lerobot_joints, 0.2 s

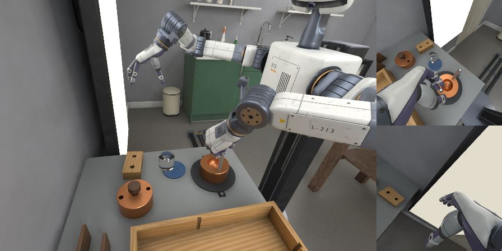R joints 92 30 -71 91 -120 91 -124, 636 -104 272, 0 0 -100, 100 0 0, 96, tips 15 -12 123, 21 106 124, 4 106 125, -13 107 122, -28 104 102. L joints 122 68 -123 119 114 -57 31, 420 206 171, -49 -29 -83, -85 38 37, 18, tips 16 -31 124, 24 -63 125, 7 -64 125, -10 -40 66, -22 -40 59. Torso joints 678. Camera 655 618 529, -22 -81 -54, -97 22 7
{"right_j1.pos": 92.2, "right_j2.pos": 29.6, "right_j3.pos": -71.0, "right_j4.pos": 91.2, "right_j5.pos": -119.7, "right_j6.pos": 90.6, "right_j7.pos": -123.6, "right_grip.pos": 100, "right_thumb_x.pos": 14.9, "right_thumb_y.pos": -12.0, "right_thumb_z.pos": 123.1, "right_index_x.pos": 21.1, "right_index_y.pos": 105.6, "right_index_z.pos": 124.2, "right_middle_x.pos": 3.9, "right_middle_y.pos": 106.3, "right_middle_z.pos": 125.3, "right_ring_x.pos": -12.6, "right_ring_y.pos": 106.7, "right_ring_z.pos": 121.6, "right_little_x.pos": -28.1, "right_little_y.pos": 104.3, "right_little_z.pos": 102.2, "left_j1.pos": 122.4, "left_j2.pos": 67.7, "left_j3.pos": -123.4, "left_j4.pos": 118.8, "left_j5.pos": 114.2, "left_j6.pos": -57.3, "left_j7.pos": 31.0, "left_grip.pos": 19, "left_thumb_x.pos": 15.6, "left_thumb_y.pos": -30.5, "left_thumb_z.pos": 124.0, "left_index_x.pos": 24.3, "left_index_y.pos": -63.0, "left_index_z.pos": 125.3, "left_middle_x.pos": 6.5, "left_middle_y.pos": -63.8, "left_middle_z.pos": 125.0, "left_ring_x.pos": -9.8, "left_ring_y.pos": -40.3, "left_ring_z.pos": 65.9, "left_little_x.pos": -21.7, "left_little_y.pos": -39.5, "left_little_z.pos": 59.4, "t1.pos": 678.1}

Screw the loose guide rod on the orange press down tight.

{"right_j1.pos": 92.2, "right_j2.pos": 29.6, "right_j3.pos": -71.0, "right_j4.pos": 91.1, "right_j5.pos": -119.7, "right_j6.pos": 90.6, "right_j7.pos": -123.7, "right_grip.pos": 100, "right_thumb_x.pos": 14.9, "right_thumb_y.pos": -12.0, "right_thumb_z.pos": 123.1, "right_index_x.pos": 21.1, "right_index_y.pos": 105.6, "right_index_z.pos": 124.2, "right_middle_x.pos": 3.9, "right_middle_y.pos": 106.3, "right_middle_z.pos": 125.3, "right_ring_x.pos": -12.6, "right_ring_y.pos": 106.7, "right_ring_z.pos": 121.6, "right_little_x.pos": -28.1, "right_little_y.pos": 104.3, "right_little_z.pos": 102.2, "left_j1.pos": 126.0, "left_j2.pos": 74.5, "left_j3.pos": -126.1, "left_j4.pos": 127.8, "left_j5.pos": 99.1, "left_j6.pos": -53.4, "left_j7.pos": 62.5, "left_grip.pos": 19, "left_thumb_x.pos": 16.1, "left_thumb_y.pos": -31.1, "left_thumb_z.pos": 124.1, "left_index_x.pos": 24.3, "left_index_y.pos": -63.1, "left_index_z.pos": 125.3, "left_middle_x.pos": 6.6, "left_middle_y.pos": -63.7, "left_middle_z.pos": 124.9, "left_ring_x.pos": -9.9, "left_ring_y.pos": -40.2, "left_ring_z.pos": 65.4, "left_little_x.pos": -21.5, "left_little_y.pos": -39.6, "left_little_z.pos": 59.5, "t1.pos": 678.2}
